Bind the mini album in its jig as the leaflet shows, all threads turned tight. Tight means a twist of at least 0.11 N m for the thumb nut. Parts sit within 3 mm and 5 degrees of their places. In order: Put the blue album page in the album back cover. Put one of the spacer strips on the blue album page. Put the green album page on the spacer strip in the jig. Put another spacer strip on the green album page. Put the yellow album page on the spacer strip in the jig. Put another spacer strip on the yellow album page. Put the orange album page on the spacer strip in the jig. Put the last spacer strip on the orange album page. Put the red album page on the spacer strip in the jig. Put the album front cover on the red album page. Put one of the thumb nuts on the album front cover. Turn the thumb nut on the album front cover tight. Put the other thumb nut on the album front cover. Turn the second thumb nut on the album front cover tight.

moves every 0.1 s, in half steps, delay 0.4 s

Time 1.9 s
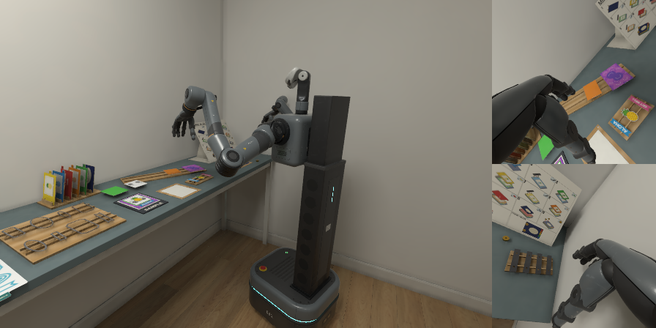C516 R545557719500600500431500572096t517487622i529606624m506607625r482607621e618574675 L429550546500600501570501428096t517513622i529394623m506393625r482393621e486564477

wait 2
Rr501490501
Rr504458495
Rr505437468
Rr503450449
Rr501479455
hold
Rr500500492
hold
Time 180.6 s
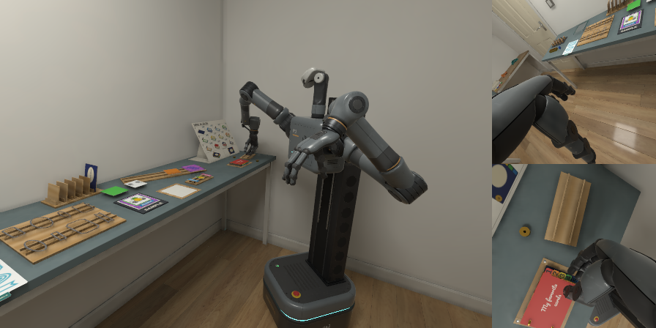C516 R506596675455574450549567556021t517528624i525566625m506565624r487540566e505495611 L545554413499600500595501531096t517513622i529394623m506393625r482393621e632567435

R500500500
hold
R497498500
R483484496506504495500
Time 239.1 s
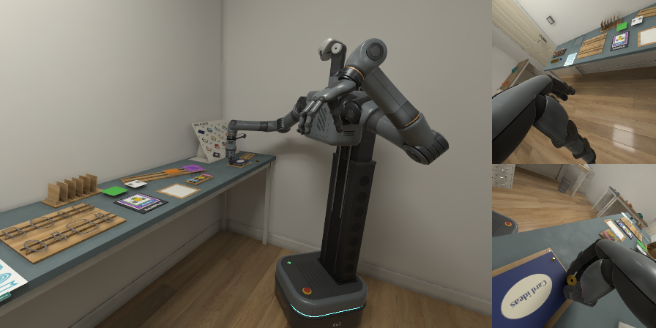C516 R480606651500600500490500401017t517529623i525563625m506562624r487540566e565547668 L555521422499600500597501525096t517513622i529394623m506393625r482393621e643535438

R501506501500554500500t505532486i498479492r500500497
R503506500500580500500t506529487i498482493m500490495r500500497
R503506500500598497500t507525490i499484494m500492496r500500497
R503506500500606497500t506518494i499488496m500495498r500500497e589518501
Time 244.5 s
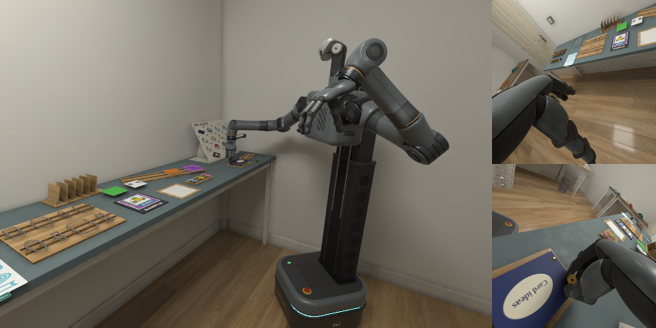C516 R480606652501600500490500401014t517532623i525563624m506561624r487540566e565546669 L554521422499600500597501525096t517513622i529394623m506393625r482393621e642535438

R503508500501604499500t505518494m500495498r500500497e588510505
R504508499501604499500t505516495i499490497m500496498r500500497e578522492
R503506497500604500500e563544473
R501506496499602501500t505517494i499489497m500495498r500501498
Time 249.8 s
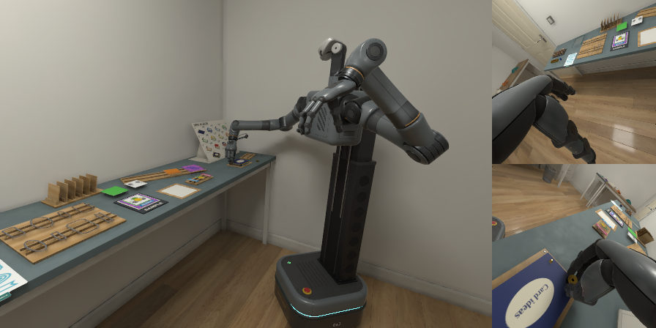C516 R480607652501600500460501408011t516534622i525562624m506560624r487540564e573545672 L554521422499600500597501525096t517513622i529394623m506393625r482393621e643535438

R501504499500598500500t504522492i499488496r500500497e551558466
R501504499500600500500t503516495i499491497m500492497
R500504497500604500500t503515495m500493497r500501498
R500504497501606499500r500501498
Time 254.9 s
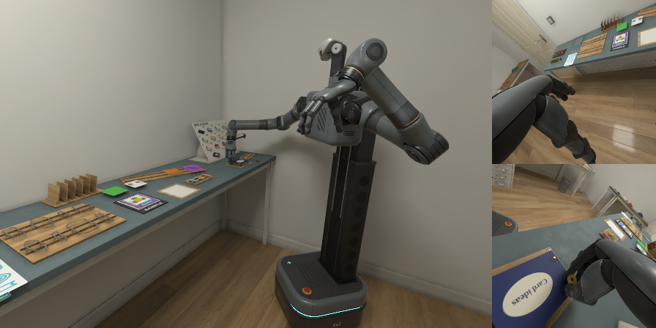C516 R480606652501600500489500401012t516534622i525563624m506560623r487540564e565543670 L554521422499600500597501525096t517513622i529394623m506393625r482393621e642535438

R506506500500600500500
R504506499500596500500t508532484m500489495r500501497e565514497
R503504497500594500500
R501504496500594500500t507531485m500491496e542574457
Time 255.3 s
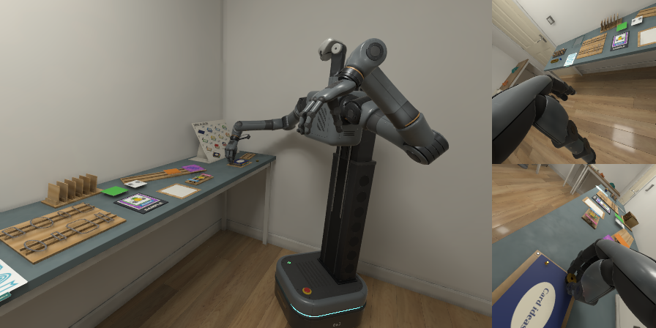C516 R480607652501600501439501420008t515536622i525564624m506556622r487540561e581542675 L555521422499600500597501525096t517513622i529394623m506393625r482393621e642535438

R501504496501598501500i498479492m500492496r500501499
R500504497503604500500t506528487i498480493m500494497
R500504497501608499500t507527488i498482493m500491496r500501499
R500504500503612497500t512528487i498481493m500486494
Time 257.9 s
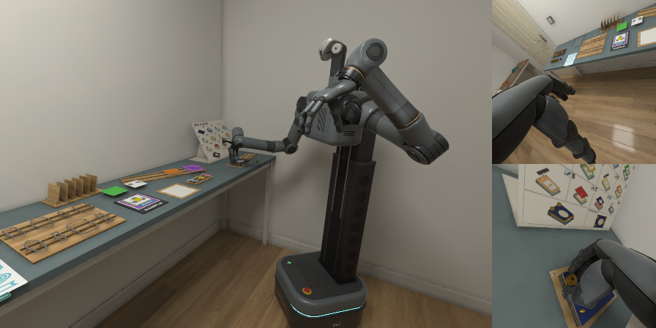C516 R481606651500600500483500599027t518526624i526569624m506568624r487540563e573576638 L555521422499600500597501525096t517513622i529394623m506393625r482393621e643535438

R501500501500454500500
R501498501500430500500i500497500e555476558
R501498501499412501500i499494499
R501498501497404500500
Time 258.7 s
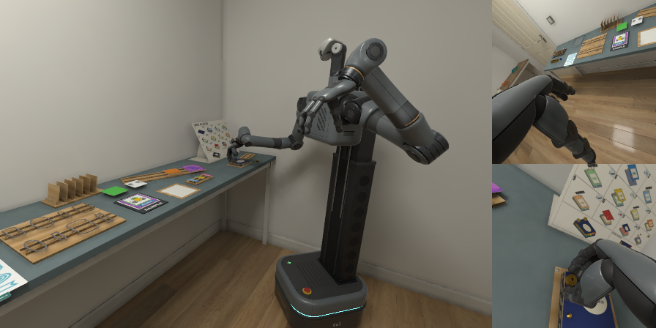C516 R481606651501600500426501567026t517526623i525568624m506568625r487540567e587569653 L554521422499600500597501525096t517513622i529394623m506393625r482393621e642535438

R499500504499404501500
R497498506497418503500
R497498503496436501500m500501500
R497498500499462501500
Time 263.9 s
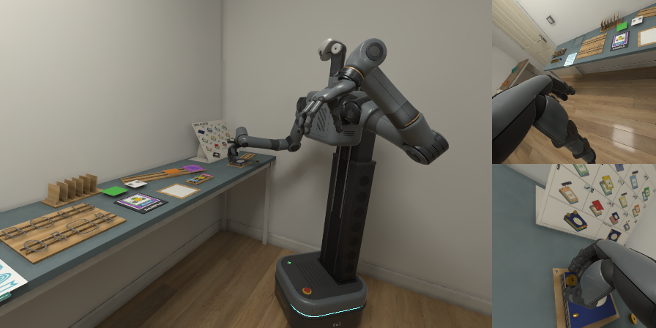C516 R481606651501600500449500586027t516526623i526571625m506568624r487540566e579574645 L554521422500600500597500525096t517513622i529394623m506393625r482393621e642535438

R500498503497430503500
R501498501497446503500
R500498500499470501500
hold
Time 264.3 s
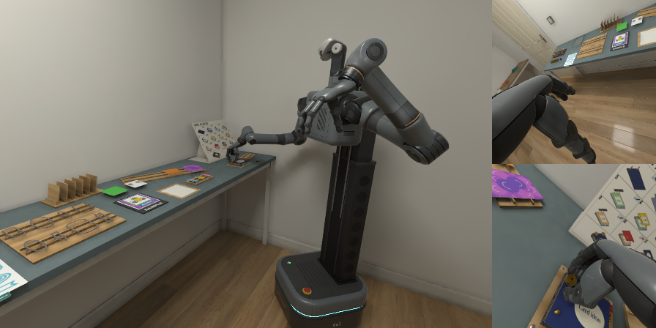C516 R481606651501600501406501534026t517526623i525568625m506568624r487540566e592562661 L554521422499600500597501525096t517513622i529394623m506393625r482393621e643535438

hold
R500500500500500500500
Rt500501500i500495499m500498500
R501504501t500503500i499493499m500496500
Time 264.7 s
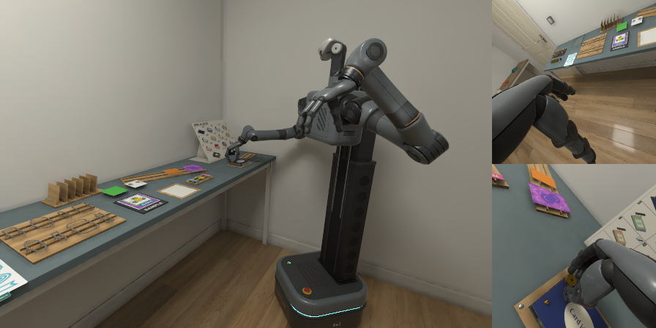C516 R481606652500600500400500508026t517526623i525568625m506568624r487540566e594556666 L554521422499600500597501525096t517513622i529394623m506393625r482393621e643535438

R500506500
R500506500t500503500i500501500m500496500
R500506500t500503500i500502500m500496500
Rm500496500
R501508501t500504500m500501500
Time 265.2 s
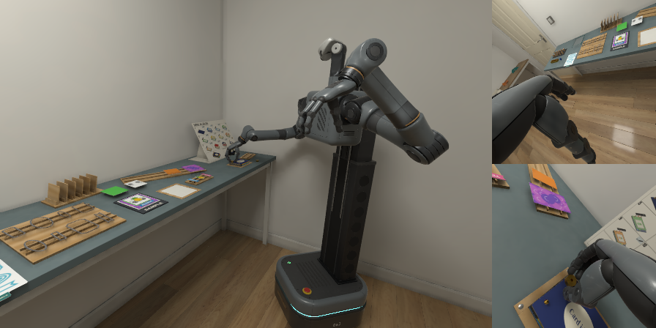C516 R481606652500600500400500508022t517527623i525564624m506566624r487540566e594556666 L554521422499600500597501525096t517513622i529394623m506393625r482393621e643535438

Rt500504500m500501500
R501508501500504500500t500501500m500499500
R500508500500520500500t501514496i499493498m500491497r500501499e500516489
R500508500499542499500t503528489i499485495m500484493r500500497e496532473
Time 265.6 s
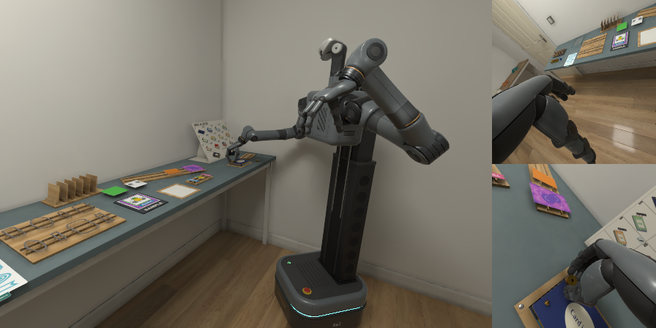C516 R481606651500600500400500508018t517529623i525565624m506562625r487540566e593556666 L555521422499600500597501525096t517513622i529394623m506393625r482393621e643535438

R499508499500564497500t505537482i498481493m500480490
R499508499501578499500r500500497
R499506499501584499500i499482493m500481491r500500497
R499506499501584499500t508535482r500500497
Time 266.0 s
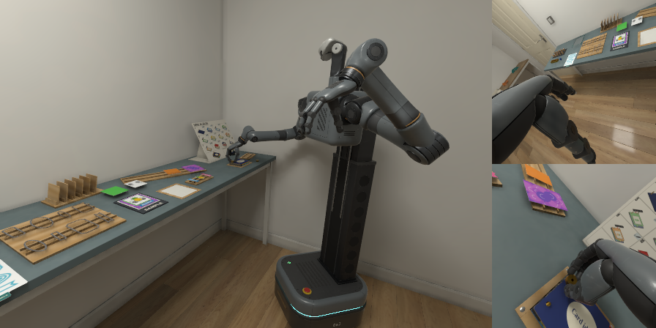C516 R481606652500600500402500518014t516532623i525563624m506561624r487540566e593557665 L555521422499600500597501525096t517513622i529394623m506393625r482393621e643535438

R499506499501586499500m500481490r500500497
R500506500501584499500e437530441
R499506499501572499500t510535482r500501497
R499506499501556499500
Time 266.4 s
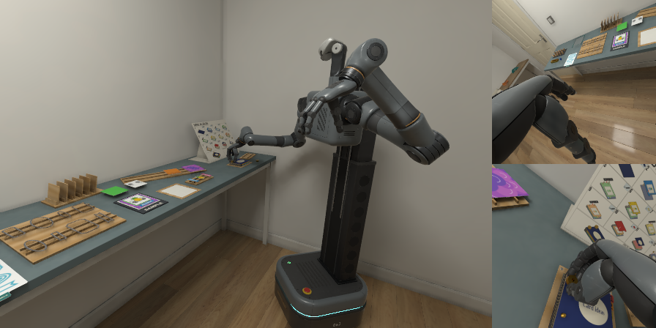C516 R481607651500600499427501568011t514534622i525561624m506560624r487540562e588568654 L555521422499600500597501525096t517513622i529394623m506393625r482393621e643535438

R500506500499532499500
R500506500499512499500r500501499
hold
hold
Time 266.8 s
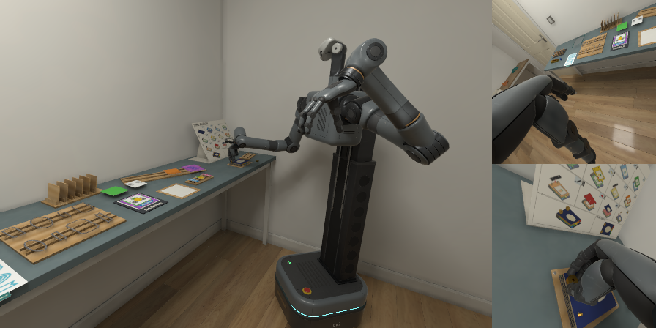C516 R481607651500600500474500596010t515534622i525561624m506560624r487541558e577575642 L554521422499600500597501525096t517513622i529394623m506393625r482393621e643535438

Rt504519493i499491497m500490496
R500504500t499500500i500499500m500499500
Rt500499500i500501500m500501500
Rt500499500i500501500m500502500
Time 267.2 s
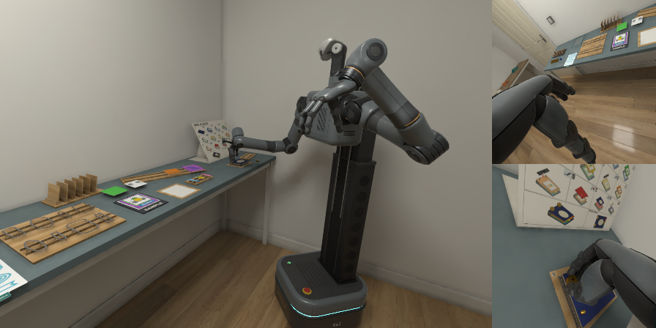C516 R481607651500600500483500598010t515534622i525561624m506560624r487542557e573576639 L555521422499600500597501525096t517513622i529394623m506393625r482393621e643535438

Rt501499500i500502500m500502500
Rt501498500i500503500m500503500
Rt501495500i501507500m500506500r500499504
Rt501495501i501508501m500506501r500499505
Ri501509501m500506501r500499505
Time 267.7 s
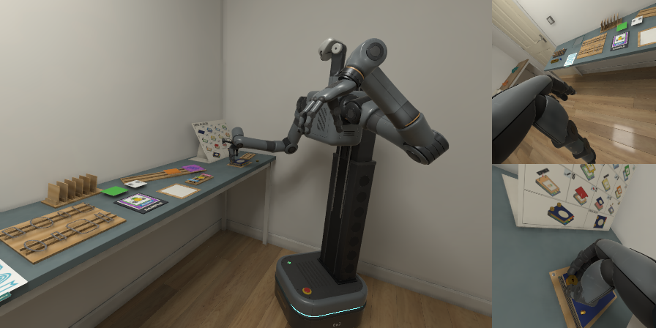C516 R481607651500600500483500599016t514531623i525563624m506562624r487542557e573576639 L554521422499600500597501525096t517513622i529394623m506393625r482393621e643535438

Rt501499500i501508501m500505501r500499505
Ri501506501m500504501r500499505
hold
R501502501500490500500i500496500
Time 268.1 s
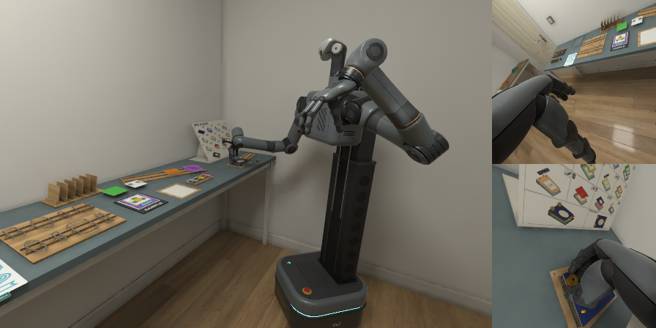C516 R481607651500600500483500599026t516526624i526569624m506567624r487541562e573576639 L555521422499600500597501525096t517513622i529394623m506393625r482393621e643535438

R501500501500470500500i499493500m500503502
R501500501500448500500
R501498501499428501500m500502502e557476559
R501498501499418501500
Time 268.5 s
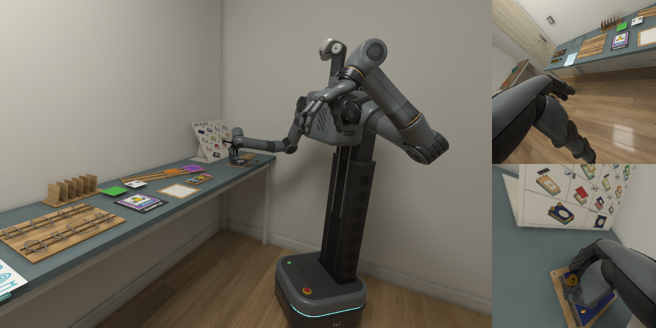C516 R481607651500600500480500598029t516526623i526574625m506568624r487540566e574576639 L554521422499600500597501525096t517513622i529394623m506393625r482393621e643535438

R503498503499416501500m500501501
R500498503497416500500
R500500503499414501500m500500501e540444562
R500500503499422501500m500499500
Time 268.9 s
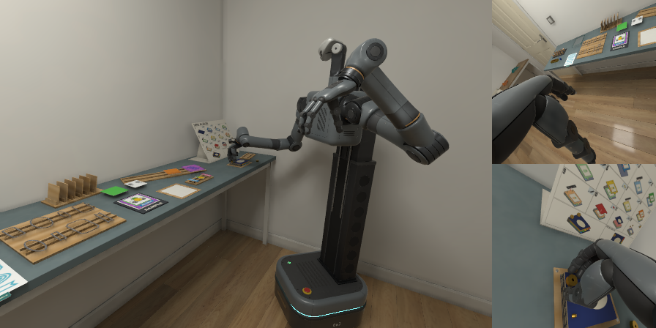C516 R481606651501600500437500577026t516526623i525568625m506569625r487540567e584571650 L554521422499600500597501525096t517513622i529394623m506393625r482393621e642535437

R500498503499436501500m500498499
R499498501497458503500
R499498501499482501500m500499499
hold
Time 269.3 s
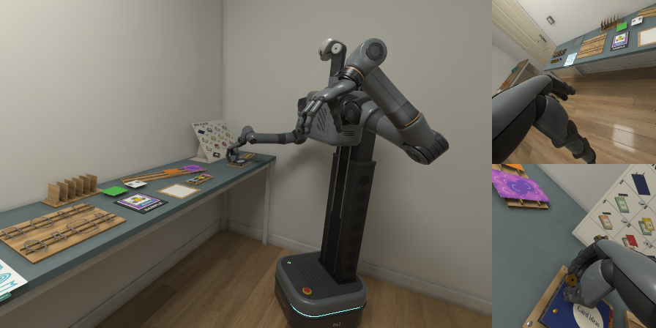C516 R481606651501600501406501533026t516526623i525568625m506570626r487540567e592564659 L554521422499600500597501525096t517513622i529394623m506393625r482393621e642535438

hold
hold
R500504500t500504500i500495500m500495500
R500506500
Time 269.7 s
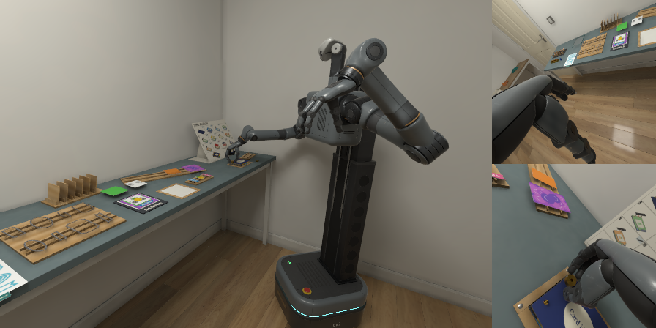C516 R481606652501600500400501508025t516526623i525568625m506568625r487540567e594556666 L554521422499600500597501525096t517513622i529394623m506393625r482393621e642535438

R501506499i500495500m500495500
R501506499t500503501i499495500m500495500
Ri500499500m500495500
R501508501t501504500m500500499
Rt501508498i499493498m500496498
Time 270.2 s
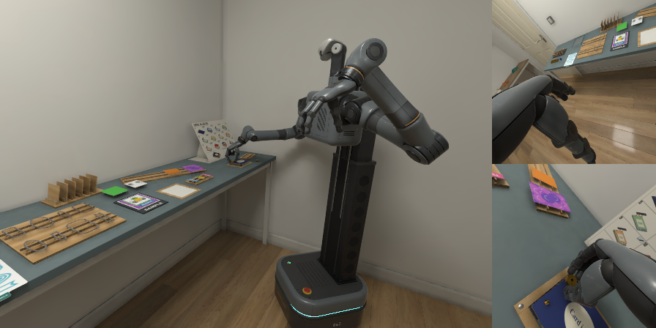C516 R481606652500600500400500509018t516529623i525564625m506563625r487540567e593557666 L554521422499600500597501525096t517513622i529394623m506393625r482393621e643535438

R501510501500502500500t503523492i499485496m500489495r500501498
R500508500500520500500t505535483i498478491m500482491r500500497
R501508499500542500500t506538481i498477490m500481490r500500497
R500508500501564499500i498476490m500480490r500500497
R501508501500578497500i498477490r500500497
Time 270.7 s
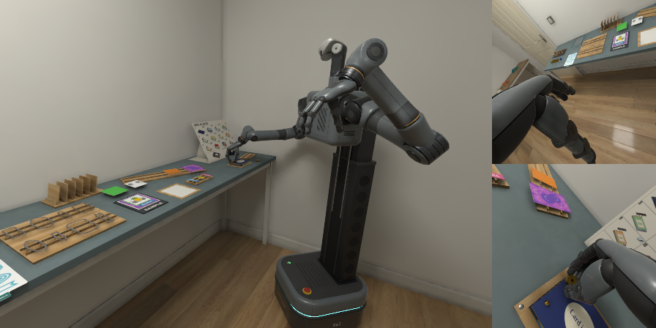C516 R481606651500600500400500509014t516531624i525563625m506561624r487540567e593557666 L555521422499600500597501525096t517513622i529394623m506393625r482393621e643535438

R503508503500586497500t513537481r500500497e464550442
R503508500501588499500t515538481i498481492r500500497e452544441
R501508499503588497500e442540437
R501506499500584497500r500501497e436532437
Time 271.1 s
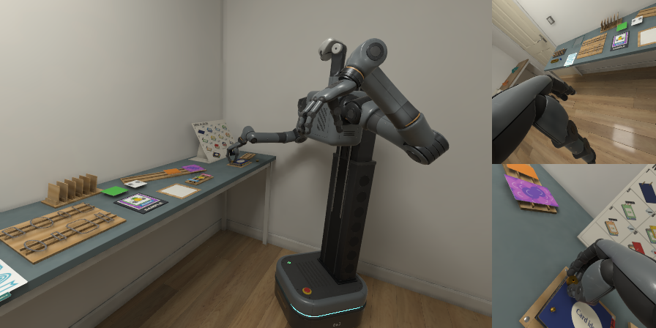C516 R481606651500600500406500535012t511533623i525561625m506561624r487540563e592563660 L555521422499600500597501525096t517513622i529394623m506393625r482393621e643535438

R501506499500572497500
R501506499500556497500
R501506499500532497500t515538480i498480491r500501499
hold
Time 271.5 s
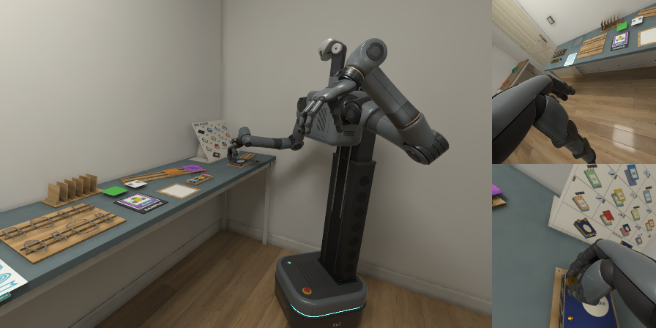C516 R481606651499600500445500583011t511533623i525559625m506560624r487540559e583573647 L555521422499600500597501525096t517513622i529394623m506393625r482393621e642535438

R501506499500504497500
hold
hold
hold
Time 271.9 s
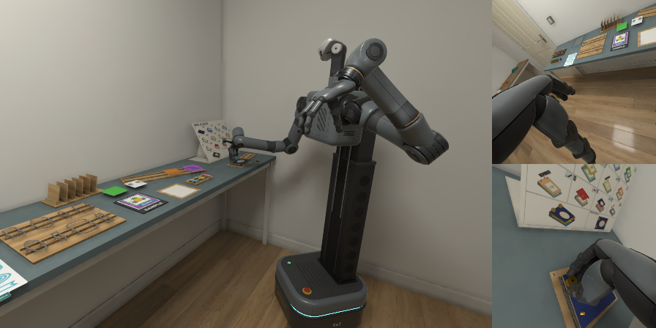C516 R481607651500600500481500598010t511533623i525559625m506560624r487541557e574576638 L554521422499600500597501525096t517513622i529394623m506393625r482393621e642535438

Rt513538480i498477490m500484491r500501500
hold
hold
Rt510531486i498481493m500488494
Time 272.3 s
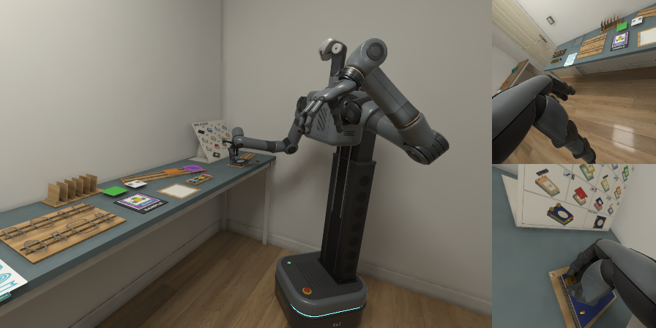C516 R481606651500600501483499598010t513533623i525561625m506557624r487542557e573576638 L555521422499600500597501525096t517513622i529394623m506393625r482393621e642535438

Rt504513496i499492498m500495498
Rt499500500i500501500m500501500
Rt499499500m500501500
Rt500499500i500502500m500501500
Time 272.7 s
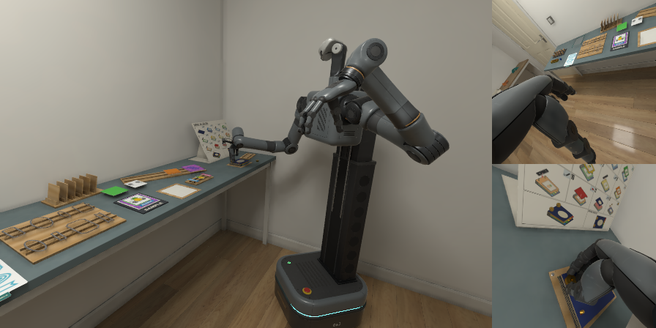C516 R481606651500600501483499598009t515533623i525562625m506556623r486543557e573576638 L555521422499600500597501525096t517513622i529394623m506393625r482393621e642535438

Rt500499499i500503500m500502499
Rt501496500i501506500m500506500r500499501
Rt502494500i501507500m500509500r500499505
Rt502496500i501507500m500509500r500497506
